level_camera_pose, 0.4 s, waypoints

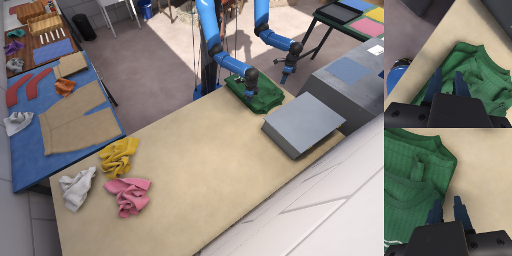R 328 888 748, 18 98 6, -45 13 -88, 23. L 583 888 900, -1 98 -19, -49 -17 -86, 23. Base. Camera 1792, -5 85 52, 100 6 0
R582722437518598506455513412023 L646722475499598481451483414023 B500500500

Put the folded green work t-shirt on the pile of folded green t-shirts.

R585721440505600504493505400031 L640721472504600495492495400031
